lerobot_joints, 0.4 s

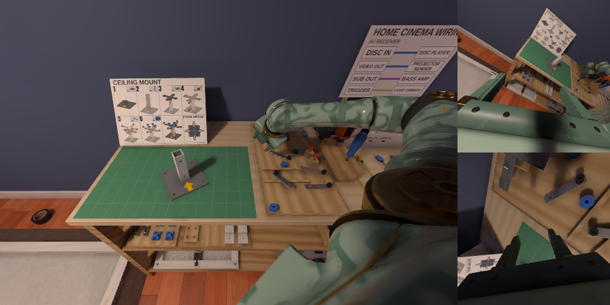R joints 77 87 -85 117 73 -74 -30, 461 -488 106, 45 -24 -86, -89 -7 -44, 57. L joints -31 45 82 140 -91 96 -30, 292 367 317, 67 -56 -48, -47 -83 32, 110. Torso joints 312. Base. Head -40 43. Camera 140 -53 532, 57 -47 -68, -64 -77 0
{"right_j1.pos": 77.5, "right_j2.pos": 87.5, "right_j3.pos": -85.0, "right_j4.pos": 116.6, "right_j5.pos": 73.5, "right_j6.pos": -73.8, "right_j7.pos": -29.7, "right_grip.pos": 51, "left_j1.pos": -31.0, "left_j2.pos": 45.3, "left_j3.pos": 82.1, "left_j4.pos": 140.1, "left_j5.pos": -90.7, "left_j6.pos": 95.8, "left_j7.pos": -29.7, "left_grip.pos": 100, "t1.pos": 312.2, "forward.pos": 0.0, "left.pos": 0.0, "turn_left.pos": 0.0, "pan.pos": -39.5, "tilt.pos": 42.5}

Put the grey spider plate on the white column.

{"right_j1.pos": 77.3, "right_j2.pos": 89.3, "right_j3.pos": -81.5, "right_j4.pos": 97.9, "right_j5.pos": 80.9, "right_j6.pos": -68.6, "right_j7.pos": -89.1, "right_grip.pos": 51, "left_j1.pos": -31.0, "left_j2.pos": 45.4, "left_j3.pos": 82.1, "left_j4.pos": 140.2, "left_j5.pos": -90.7, "left_j6.pos": 95.8, "left_j7.pos": -29.7, "left_grip.pos": 100, "t1.pos": 312.2, "forward.pos": 0.0, "left.pos": 0.0, "turn_left.pos": 0.0, "pan.pos": -39.5, "tilt.pos": 42.6}
